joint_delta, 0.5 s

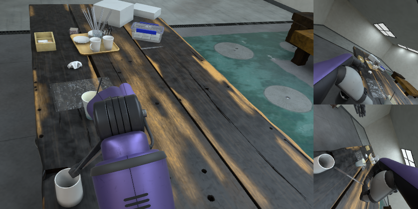R joints 81 52 -34 106 73 -79 -24, 867 -409 232, 48 -15 -86, 52 84 15, 0, tips 29 68 195, 32 94 198, 12 76 119, -17 72 106, -38 70 96. L joints 71 43 -38 146 20 -100 133, 743 222 304, 72 -62 -31, -66 -75 -5, 168, tips 26 18 216, 37 -182 218, 7 -183 219, -22 -184 213, -49 -181 180. Torso joints 236. Camera 323 -693 803, 77 26 -59, 39 -91 11

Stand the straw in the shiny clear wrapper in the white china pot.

R499505500641466545380501t500503499i501498498m500500500r500500500l501500499 L501499500500500498500500
